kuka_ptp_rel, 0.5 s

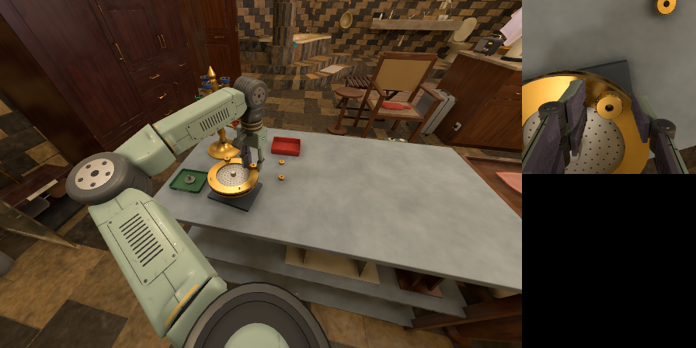R joints -52 101 76 101 76 101 165, 713 -2 118, 0 0 -100, -60 -80 0, 44. Torso joints 591. Base. Head -3 44. Camera 238 -4 524, 72 -4 -69, -5 -100 0

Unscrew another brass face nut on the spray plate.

PTP_REL {A1 0.02, A2 0.07, A3 -0.03, A4 -0.08, A5 -0.05, A6 0.08, A7 0.18}
GRIP(3.7)
